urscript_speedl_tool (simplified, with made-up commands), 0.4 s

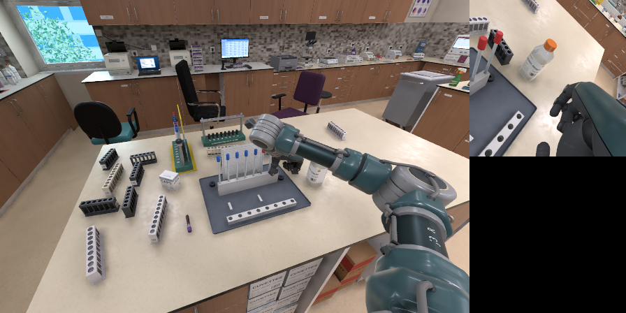R 162 423 499, 0 100 4, 87 -2 50, 23, tips 17 20 106, 17 73 108, 6 43 74, -10 40 66, -22 39 60. Base. Head -29 35. Camera 657, 0 58 81, 100 0 0

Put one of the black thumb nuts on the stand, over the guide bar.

speedl(in_tool([-0.001, 0.000, 0.000, 0.00, 0.00, 0.00]), a=5)
rq_move(193)
set_thumb([0.000, 0.000, 0.000])
set_index([0.000, 0.000, 0.000])
set_middle([0.000, 0.000, 0.000])
set_ring([0.000, 0.000, 0.000])
set_little([0.000, 0.000, 0.000])
set_base([-0.008, -0.135, 0.088])
set_head([0.00, 0.00])
